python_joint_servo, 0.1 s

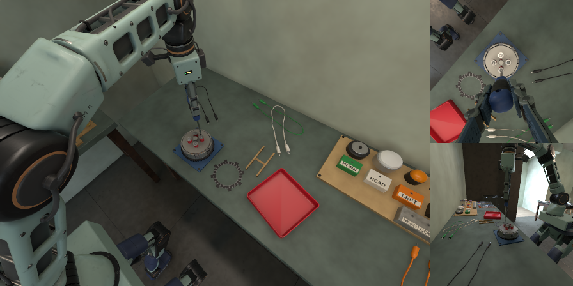R joints 14 30 39 71 -17 86 -128, 556 98 258, -2 1 -100, 50 87 0, 31. Torso joints 303. Base. Camera 316 -253 689, 35 41 -84, 66 -75 -9
arm.servo_j([0.250, 0.525, 0.680, 1.237, -0.302, 1.500, -2.233])
arm.gripper.move(0.031)
torso.move(0.303)
base.move(0.000, 0.000, 0.000)

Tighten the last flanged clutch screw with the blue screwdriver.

arm.servo_j([0.251, 0.526, 0.680, 1.245, -0.302, 1.491, -2.232])
arm.gripper.move(0.023)
